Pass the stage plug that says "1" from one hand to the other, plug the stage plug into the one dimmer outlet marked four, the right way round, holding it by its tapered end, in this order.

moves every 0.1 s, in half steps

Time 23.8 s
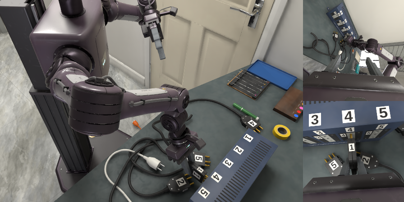C547 R529693350531590471432500427019e468586326 L503630428524542412481413454074e486652540

hold
R507500493
R512500489
R515500486
R515500486
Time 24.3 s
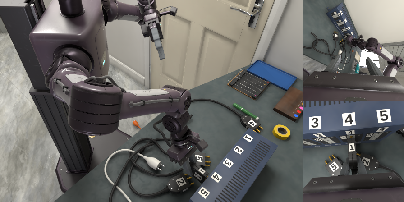C547 R530693349531591471432500427019e468586326 L503630428524542412481413454074e486652540

R517500483
R520500480
R523500477
R527500476
hold
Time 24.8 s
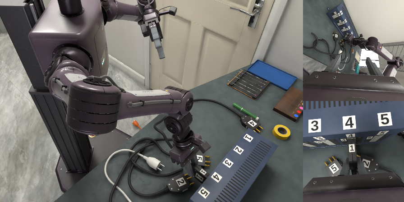C547 R531693348530591472432499426019e468586326 L502629429524542412481413454074e486653540

R522500482
R513500488 L501500496
R504500496
R499500501
R493498505
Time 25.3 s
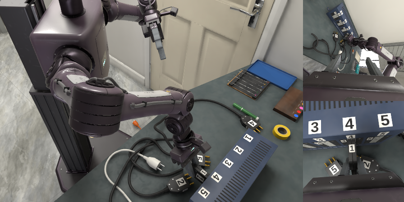C547 R532693348531591471432500427019e468586326 L503630428524542412481413454074e486653540

R492498506
hold
Le506512481
hold
hold
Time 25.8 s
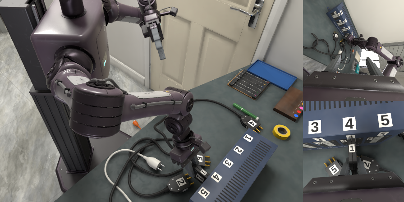C547 R532693348531591471432500427019e468586326 L503630428524542412481413453074e487654538

R493498505500500500523 L497498503
R496498504
Le495486514
hold
hold
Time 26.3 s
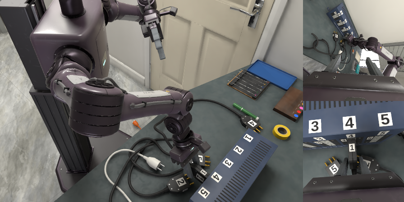C547 R531693348531591471432500427038e468586326 L503630428524542412481414453074e487652540

R496496502 L499498501500500500500
R495488503
R492476506
R484456512
R478438518
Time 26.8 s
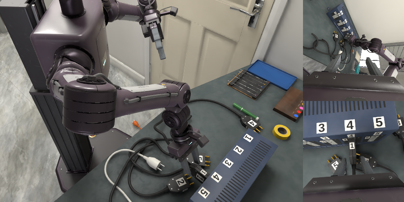C547 R529686350531591471432500427042e465584325 L503630428524542413481414453074e487652540

R480428520
R481424518e473478500
R485432514e475480502
R488444511e479472511
R491460508e484472515
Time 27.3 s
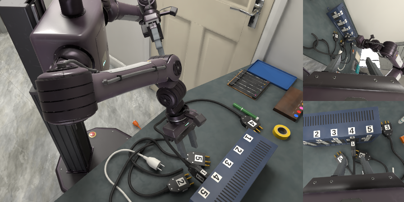C547 R525668354531591471432500427042e456577326 L503630428524542413481414453074e487652540

R493476505e491478513
R496490502e498488509
hold
hold
R499498501 L504502501501498501500e499494504
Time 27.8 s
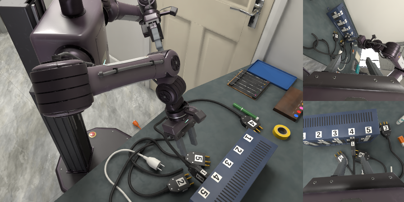C547 R525666354531591471432500427042e455574327 L503630428524542413482414453074e487652540

L513506503502494504500e498484509
L529512507506486508500e504472517
L542518510508480512500e505460518
L549522517509478516500e504452520
L552526522511474518500e504446520
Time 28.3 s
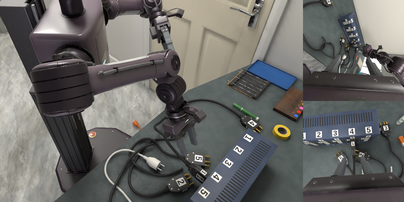C547 R525666354531591471432500427042e455574327 L514635431532551421500416446074e488643544

R497498500 L551526530512472519500e503442521
L546526536512472519500e500442518
L541528539512472519500e497446519
L537528543512472519500e494450519
L533528548512472519500e492450515
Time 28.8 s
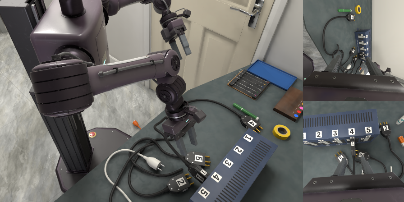C547 R525666354531591471432500427042e455574327 L526643441540567437530426440074e487628549

L528526549512472519500e491454516
Re504502501 L523526552511472518500e489456512
L517526556512472519500e489458509
L513524557512474519500e489456506
L509526559511474521500e486464509
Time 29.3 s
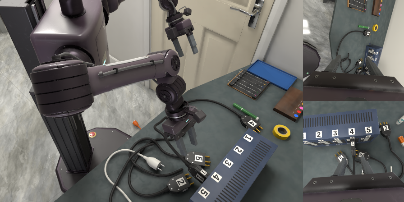C547 R525666354531591471432500427042e455575327 L532650456541580456558440444074e484616553

L506524559512472519500e489462506
L504524559512472519500e489460503
L499522558512472519500e489462503
L494522558512472519500e489466503
L488520556512474519500e493470499
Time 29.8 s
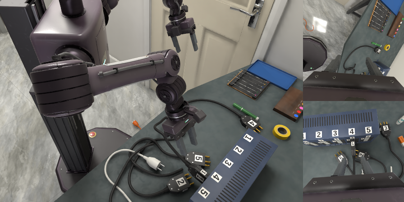C547 R525666354531591471432500427042e455574327 L532657472534591476581459458074e480605554

L485518556512474519500e494474498
L482518553512472519500e494470495
L477516550512472519500e493464493
L477512541511476518500e494464492
L479510535509480514500e494464489
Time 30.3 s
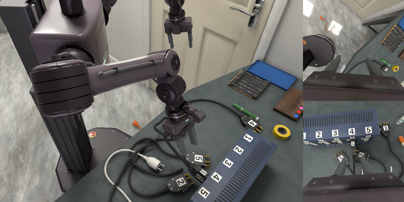C547 R525666354531591471432500427042e455574327 L527662485521598493595478476074e477597554

L483506525506486511500e495472490
L488504513505492507500e498484496
L493502507503496503500
hold
hold
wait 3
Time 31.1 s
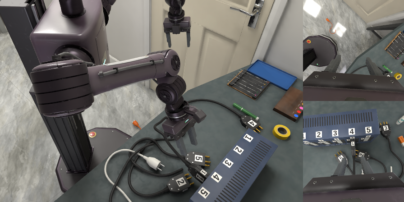C547 R525666354531591471432500427042e455574327 L526662488517598497597483481074e476593553

L497500497
hold
hold
hold
R504490498500500497500 L496506510500498500500
R510476495501500493500 L493516520499494501500e486502509
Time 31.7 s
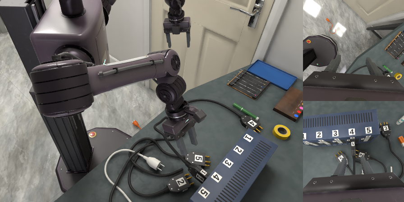C547 R525666354532590471432500427042e454574327 L526663488517599497597483481074e476593553

R519456490502500486500 L485530538499488501500e471502520
R529438488504498480500e461494492 L478542555499482501500e460506526
R535420488504498474500e452486497 L470556567499480504500e452514533
R538408488503498473500 L465566573499480504500e451534537
R536402492503498473500 L460572572499480504500
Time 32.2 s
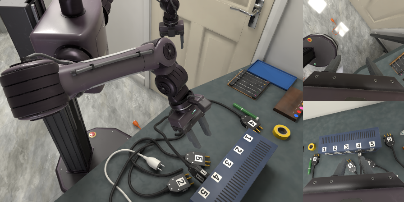C547 R534648351549583475435516426042e443574324 L520676503514599498599486497074e464597561

R535402497505498473500 L457576569499480504500
R530400500504498474500 L454576564500480503500
R527398503504500474500 L451576561500480503500
R522398506504500474500 L450576557500482503500
R519398509504498474500 L451578555500482503500
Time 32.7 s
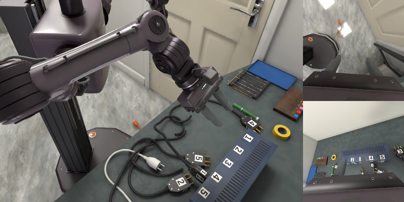C547 R542620351568570479442534426042e435574323 L507698521511599499598489516074e446616570

R516398512503498476500 L449578554500482503500e431548508
R513398512503498476500e495490506 L446580551500482503500e434528503
R509396514504498474500e488498505 L446580549500482503500e442508499
R506398514504498474500 L445582550500482503500e449500500
R501396517503498473500 L443584549500484503500
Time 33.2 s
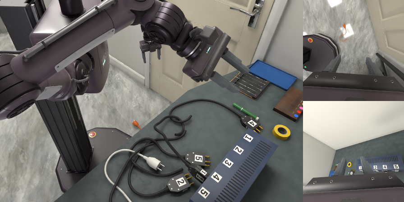C547 R546592355583553482453549427042e430572325 L493721535508600500594492533074e429623570

R497396519504498471500 L446582543499484501500
R491396522505498470500 L444584539499482501500e493488499
R487400521505498473500 L444584539500482503500e514484502
R483412519504498474500 L444586536500482503500e529490504
R483424517503498476500e494502498 L447586533499482501500e540500503
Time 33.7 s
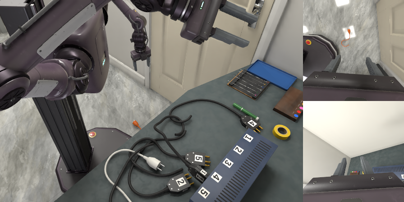C547 R544564361594530486469563428042e426570327 L478745547505600501588495548074e429621570

R484446512503500481500e500506497 L447588530497482503500
R489466506502500489500 L448588526499482504500
L450588523500480503500
R497496497 L449590519499480501500e552548490
R497500497 L454582513499482501500e540556488
